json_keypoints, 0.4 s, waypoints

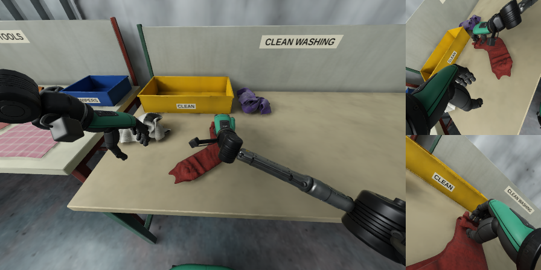R 624 -34 856, 58 2 -81, 81 2 58, 25, tips 15 27 124, 21 67 125, 4 67 125, -12 66 122, -27 68 110. L 418 211 952, -1 0 -100, -83 55 0, 48, tips 15 -15 125, 21 -79 125, 4 -78 125, -13 -79 122, -27 -81 109. Base. Head 3 32. Camera 177 5 1235, 73 4 -68, 5 -100 -1
{"right": {"points": [554.0, -36.5, 953.2, 605.7, -33.9, 842.7, 642.0, -33.1, 868.7], "thumb": [14.8, 27.0, 124.2], "index": [20.9, 66.8, 125.4], "middle": [4.0, 66.6, 125.3], "ring": [-12.2, 66.4, 121.6], "little": [-27.3, 68.4, 109.6]}, "left": {"points": [418.4, 211.3, 1071.9, 389.2, 230.0, 952.0, 446.0, 192.2, 951.7], "thumb": [15.4, -15.2, 124.7], "index": [20.5, -78.6, 124.9], "middle": [3.8, -78.3, 125.3], "ring": [-12.7, -78.9, 121.7], "little": [-27.5, -80.6, 108.9]}, "base": [0.0, 0.0, 0.000], "head": [0.050, 0.550]}

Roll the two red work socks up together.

{"right": {"points": [546.4, -36.4, 954.1, 595.2, -34.0, 842.3, 632.2, -33.3, 867.4], "thumb": [14.8, 26.8, 123.9], "index": [21.0, 66.7, 125.1], "middle": [4.0, 67.3, 124.8], "ring": [-12.1, 66.6, 121.6], "little": [-27.1, 68.2, 109.3]}, "left": {"points": [418.4, 211.3, 1071.9, 389.1, 230.1, 952.1, 446.2, 192.1, 951.7], "thumb": [15.4, -14.8, 124.3], "index": [20.6, -78.4, 125.3], "middle": [3.8, -79.0, 125.3], "ring": [-13.0, -78.9, 121.5], "little": [-27.7, -79.9, 109.0]}}
